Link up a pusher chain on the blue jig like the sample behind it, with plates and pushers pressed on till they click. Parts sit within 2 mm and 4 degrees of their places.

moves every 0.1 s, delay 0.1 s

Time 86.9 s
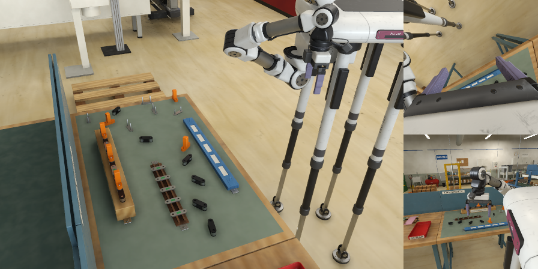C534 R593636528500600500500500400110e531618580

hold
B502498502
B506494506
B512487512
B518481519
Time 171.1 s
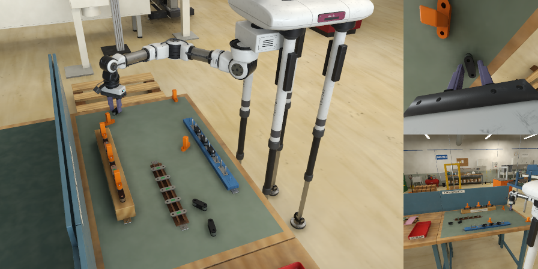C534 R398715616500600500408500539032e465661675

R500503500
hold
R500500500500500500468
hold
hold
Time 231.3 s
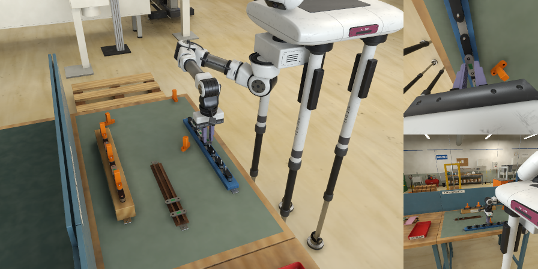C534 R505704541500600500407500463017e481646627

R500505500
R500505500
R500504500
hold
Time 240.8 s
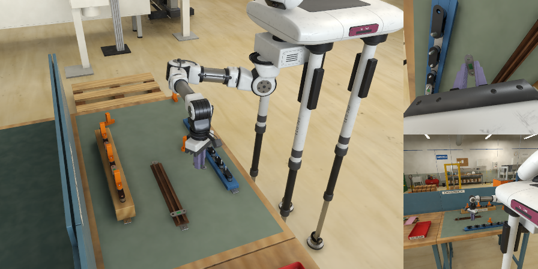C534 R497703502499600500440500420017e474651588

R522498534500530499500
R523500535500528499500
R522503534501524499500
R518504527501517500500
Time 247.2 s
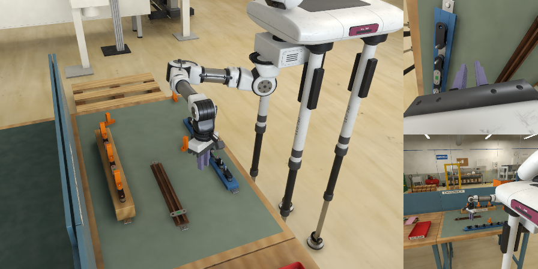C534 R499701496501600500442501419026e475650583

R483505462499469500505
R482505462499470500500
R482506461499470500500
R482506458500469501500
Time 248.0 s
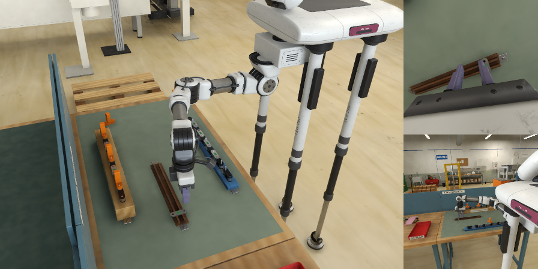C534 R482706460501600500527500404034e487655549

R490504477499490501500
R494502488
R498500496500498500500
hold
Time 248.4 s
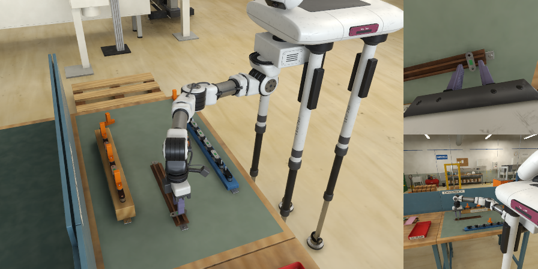C534 R479707454500600500536500407034e491656542

R500500500
hold
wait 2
R500507500
R499513500
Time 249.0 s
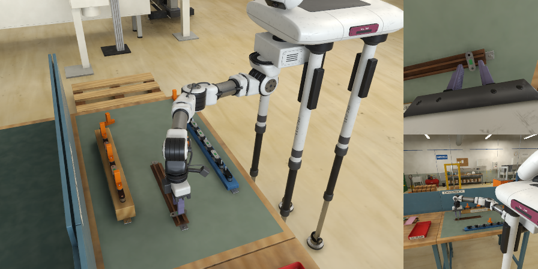C534 R479708454500600500537500407034e491656542

R499515500
R500511499
R500507500
R500504500
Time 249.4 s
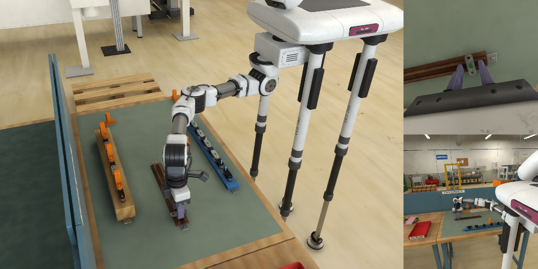C534 R479712453500600500537500407034e491659542

hold
R500501500
R500501500500500500466
hold
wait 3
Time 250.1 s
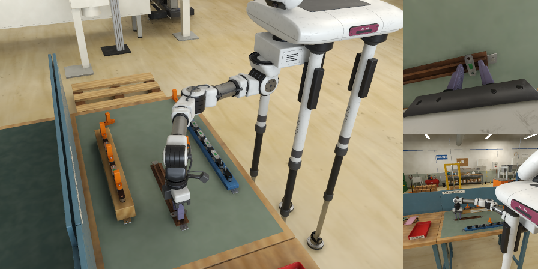C534 R479713454500600500537500407023e491659542

hold
hold
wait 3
R504492506500503500500
R510484513500507500500
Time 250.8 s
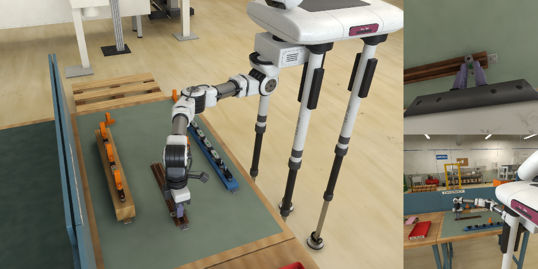C534 R479713454500600500536500407017e490658543

R518478524500516500500
R524479533500524500500
R526483535500528500500
R525488534500529499500
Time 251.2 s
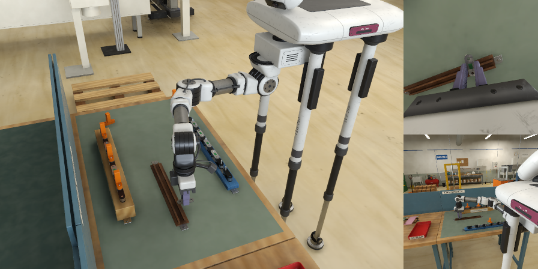C534 R487705464499600500511500401017e483653556

R523491531500530499500e489497524
R522492529501531499500
R521493529501531499500
R521493529500530500500
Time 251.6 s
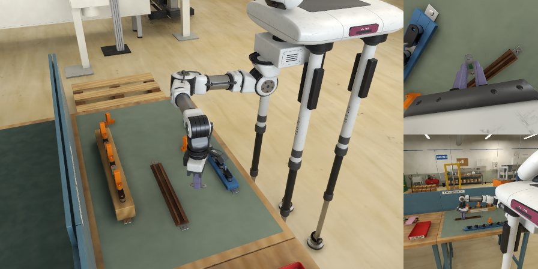C534 R497701477500600500468500405017e479651566

R521493528500530500500
R522494528500530500500
R523495530501530499500
R523496532500530499500
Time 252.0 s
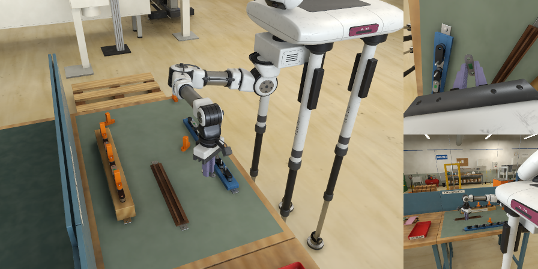C534 R506699489499600500431499427017e477648575

R524499533500528499500
R524504532500524500500
R519508525501517500500
R513509517501510500500
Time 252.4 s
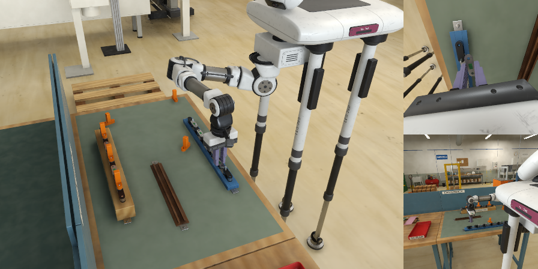C534 R516699502499600499410499457017e476645583

R506506509501505499500
R502502503
hold
hold
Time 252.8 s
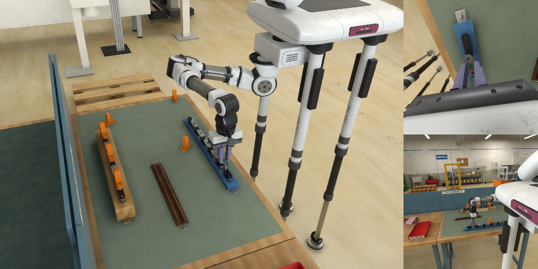C534 R519701505500600500407500463017e476645584

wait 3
R500501500
R500503500
R499505500
R499506500
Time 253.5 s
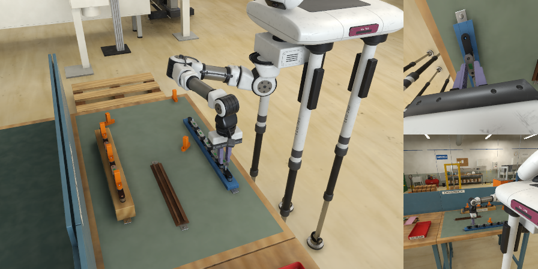C534 R518702505500600500407500463017e476646584

R500506500
R500505500
R500505500
R500506500
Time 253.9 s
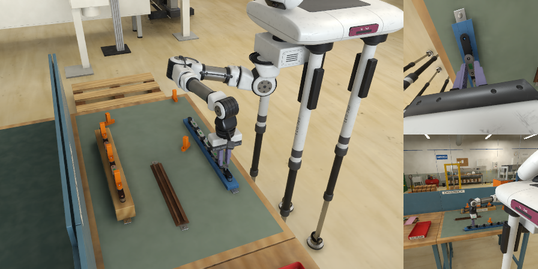C534 R518704505500600500407500463017e476647584

R500506500
R500506500
R500504500
R500502500
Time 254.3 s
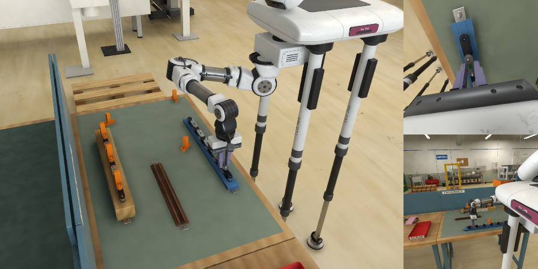C534 R518707505500600500407500463017e475648584

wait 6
R500500500500500500510
hold
hold
hold
hold
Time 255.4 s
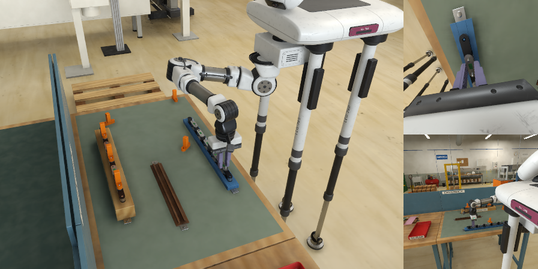C534 R518707505500600500407500463027e475648584

hold
R500498500
R500496500
R500495499499500500473
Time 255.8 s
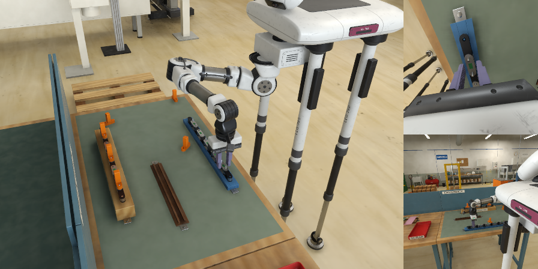C534 R518706505500600500407500463027e475647584

hold
R500499500500500500500
hold
hold
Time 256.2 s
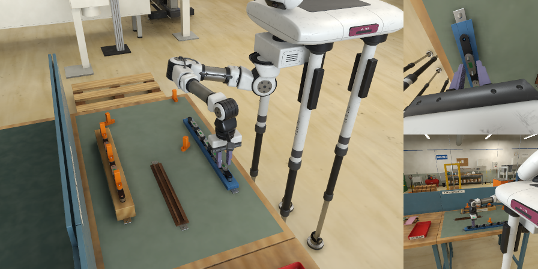C534 R518705505500600500407500463017e475647584

hold
hold
hold
R500502500
R500505500
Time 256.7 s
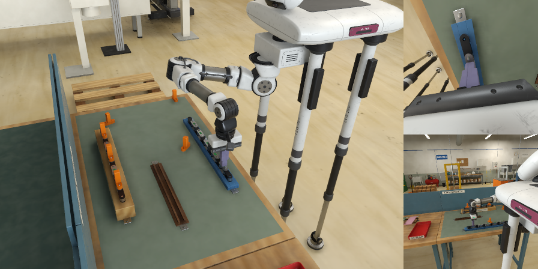C534 R518705505500600500407500463000e475647584

R500508500
R500509500
R500513500
R500515500
